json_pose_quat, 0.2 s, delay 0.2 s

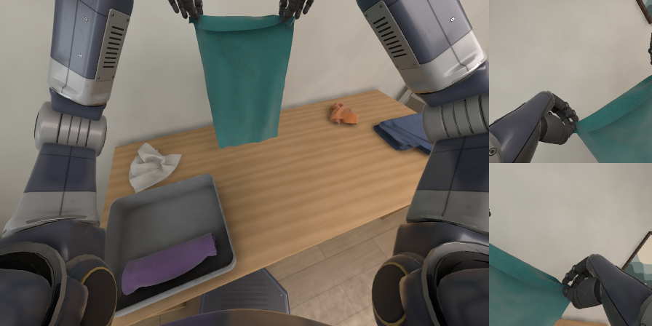R 635 -103 1340, 58 11 -81, 82 -1 58, 0, tips 18 41 123, 25 56 126, 3 53 125, -13 47 121, -28 49 109. L 633 115 1341, 58 -9 -81, -81 -1 -58, 0, tips 15 -46 122, 24 -56 126, 4 -56 126, -13 -48 121, -28 -51 109. Base. Head 0 52. Camera 110 -1 1427, 62 0 -79, 0 -100 0
{"right": {"position": [0.635, -0.103, 1.340], "rotation": [0.176, 0.664, 0.681, 0.253], "gripper": 0.000, "thumb": [0.018, 0.041, 0.123], "index": [0.025, 0.056, 0.126], "middle": [0.003, 0.053, 0.125], "ring": [-0.013, 0.047, 0.121], "little": [-0.028, 0.049, 0.109]}, "left": {"position": [0.633, 0.115, 1.341], "rotation": [0.184, -0.666, 0.679, -0.247], "gripper": 0.000, "thumb": [0.015, -0.046, 0.122], "index": [0.024, -0.056, 0.126], "middle": [0.004, -0.056, 0.126], "ring": [-0.013, -0.048, 0.121], "little": [-0.028, -0.051, 0.109]}, "base": [0.000, 0.000, 0.000], "head": [-0.002, 0.902]}

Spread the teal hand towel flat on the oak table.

{"right": {"position": [0.637, -0.103, 1.341], "rotation": [0.179, 0.663, 0.680, 0.255], "thumb": [0.019, 0.066, 0.111], "index": [0.020, 0.038, 0.118], "middle": [0.004, 0.044, 0.121]}, "left": {"position": [0.633, 0.116, 1.342], "rotation": [0.186, -0.667, 0.678, -0.247], "thumb": [0.019, -0.066, 0.112], "index": [0.020, -0.039, 0.119], "middle": [0.005, -0.047, 0.121]}, "head": [0.000, 0.902]}
